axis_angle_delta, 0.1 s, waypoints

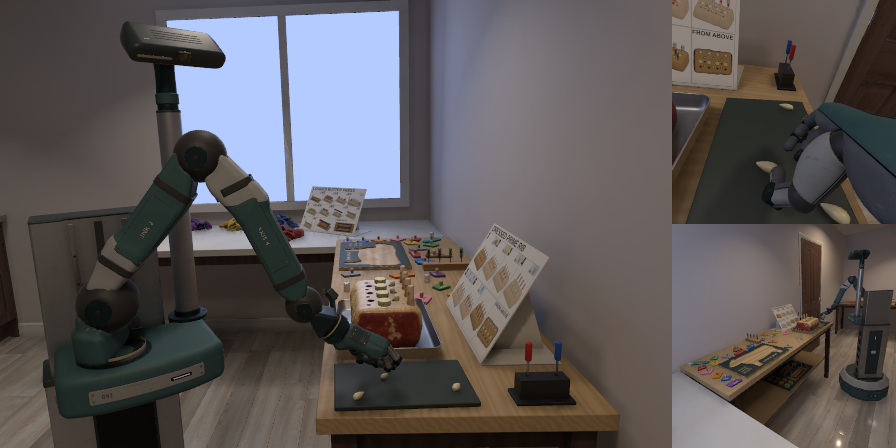R 256 507 48, -26 44 -86, 85 52 1, 14, tips 17 26 106, 17 67 107, 7 43 74. Base. Camera 1061 -60 559, -85 49 -19, 51 86 -3

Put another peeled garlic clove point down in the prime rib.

position: 0.6 -0.5 -0.5; rotation: 0.13 0.42 -0.90 2.0; thumb: 0.0 0.0 0.0; index: 0.0 0.0 0.0; middle: 0.0 0.0 0.0
base: 0.0 0.0 0.0
